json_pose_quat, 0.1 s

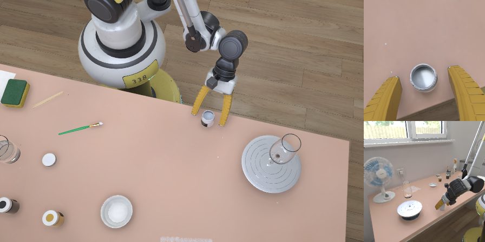R 457 87 32, 30 -46 -84, -84 -55 0, 77. Camera 751 -205 971, -33 21 -92, 54 84 0
{"arm": {"position": [0.457, 0.087, 0.032], "rotation": [0.136, 0.844, -0.456, 0.249], "gripper": 0.077}}

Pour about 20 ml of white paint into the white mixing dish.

{"arm": {"position": [0.460, 0.083, 0.022], "gripper": 0.037}}
